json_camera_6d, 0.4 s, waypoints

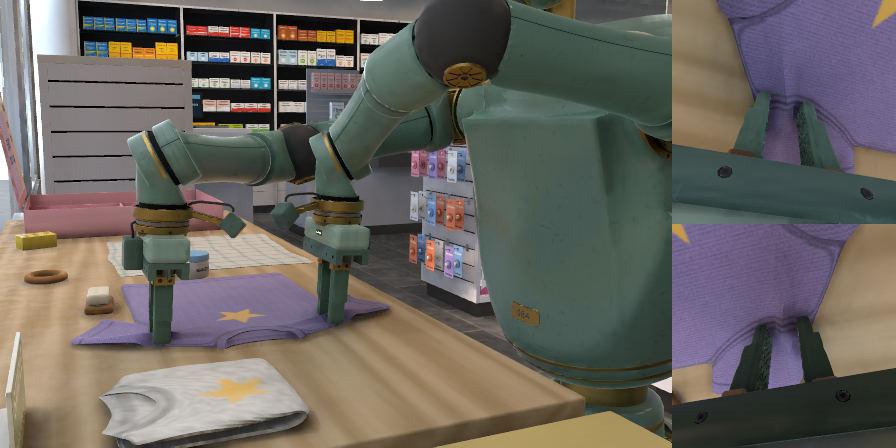R -215 129 818, -6 99 13, 39 14 -91, 24. L -7 117 904, -7 99 13, -41 -15 90, 26. Base. Camera 267, 1 -99 -15
{"right": {"position": [-0.215, 0.129, 0.818], "rotation": [0.919, 0.007, 0.395, 0.390, 0.144, -0.909], "gripper": 0.024}, "left": {"position": [-0.007, 0.117, 0.904], "rotation": [-0.908, -0.008, -0.419, -0.414, -0.145, 0.899], "gripper": 0.026}, "base": [0.000, 0.000, 0.000]}

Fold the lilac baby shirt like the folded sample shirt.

{"right": {"position": [-0.215, 0.131, 0.818], "rotation": [0.919, 0.007, 0.395, 0.390, 0.144, -0.910], "gripper": 0.018}, "left": {"position": [-0.007, 0.119, 0.903], "rotation": [-0.908, 0.000, -0.418, -0.414, -0.143, 0.899], "gripper": 0.018}, "base": [0.000, 0.000, 0.000]}
